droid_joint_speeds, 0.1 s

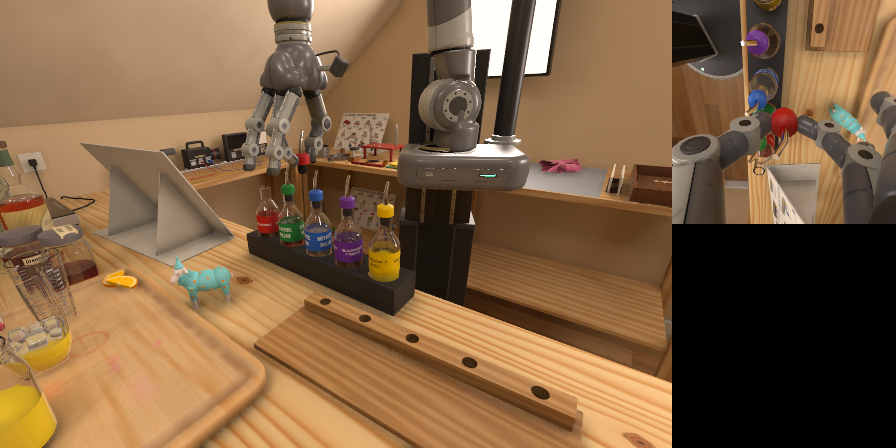R joints 73 3 34 119 -20 69 -34, 377 -264 271, 1 0 -100, 92 -40 1, 22, tips 0 -24 175, 30 94 176, 0 22 177, -30 94 176. Torso joints 878. Base. Camera 947 -42 373, -89 -25 -37, -26 97 -3

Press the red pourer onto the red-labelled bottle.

[0.25, 0.01, -0.31, -0.13, -0.04, 0.14, -0.57, 0.95, 0.000, 0.000, 0.000, 0.000, 0.000, 0.000, 0.000, 0.000, 0.000, 0.000, 0.000, 0.000, 0.000, 0.000, 0.000, 0.00]
